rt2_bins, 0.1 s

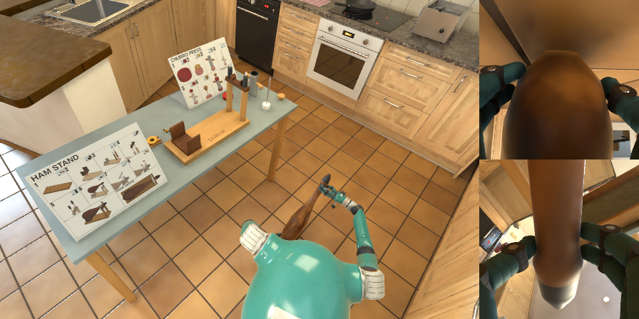R 780 -25 454, 37 93 4, -84 32 44, 35, tips 0 -27 145, 12 24 146, -12 26 147. L 562 83 46, 74 -29 -60, 38 92 2, 72, tips 0 46 145, 12 -38 146, -12 -48 147. Base. Camera -343 161 1788, 63 21 -75, 37 -93 5

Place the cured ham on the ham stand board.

0 128 128 128 128 128 128 215 128 128 128 128 128 128 128 128 128 128 128 128 128 128 128 140 128 128 128 128 128 128 128 128 128 128 128 128
